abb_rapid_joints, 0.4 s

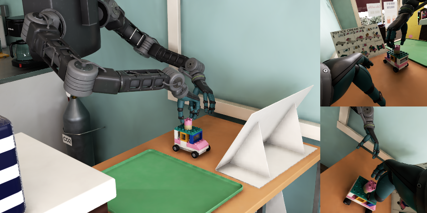R joints 65 31 -85 89 79 -45 -15, 531 0 143, -2 2 -100, 35 94 1, 48, tips 15 15 124, 24 78 125, 6 79 125, -10 40 66. L joints 14 49 -32 98 82 -41 -12, 508 202 108, -8 -44 -90, -86 48 -16, 96, tips 15 12 123, 21 -106 124, 4 -106 126, -12 -106 122. Torso joints 470. Base. Camera 1084 -1497 776, -39 86 -34, 92 40 -3
T_ROB_R: MoveAbsJ [64.8,30.9,-85.3,88.8,79.4,-44.6,-15.5], vmax, fine, tool0;
T_ROB_R: g_MoveTo 48.4;
T_ROB_R: Set_thumb [14.9,15.3,123.9];
T_ROB_R: Set_index [23.6,78.4,125.2];
T_ROB_R: Set_middle [6.5,78.9,124.8];
T_ROB_R: Set_ring [-10.0,40.4,65.6];
T_ROB_L: MoveAbsJ [14.2,49.4,-32.2,98.0,82.4,-41.4,-12.2], vmax, fine, tool0;
T_ROB_L: g_MoveTo 96.0;
T_ROB_L: Set_thumb [15.1,12.1,123.0];
T_ROB_L: Set_index [21.1,-105.7,124.2];
T_ROB_L: Set_middle [3.6,-105.7,125.5];
T_ROB_L: Set_ring [-12.1,-106.3,122.1];
Set_torso [470.4];
Set_base [0.0,0.0,0.0];

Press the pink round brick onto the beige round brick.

T_ROB_R: MoveAbsJ [67.4,38.8,-83.4,102.0,78.2,-48.8,-9.0], vmax, fine, tool0;
T_ROB_R: g_MoveTo 93.5;
T_ROB_R: Set_thumb [15.9,-8.8,123.9];
T_ROB_R: Set_index [23.6,103.6,125.3];
T_ROB_R: Set_middle [6.5,106.1,125.8];
T_ROB_R: Set_ring [-10.0,40.6,65.3];
T_ROB_L: Set_thumb [15.1,12.0,123.1];
T_ROB_L: Set_middle [3.7,-105.9,125.5];
T_ROB_L: Set_ring [-12.5,-106.9,121.5];
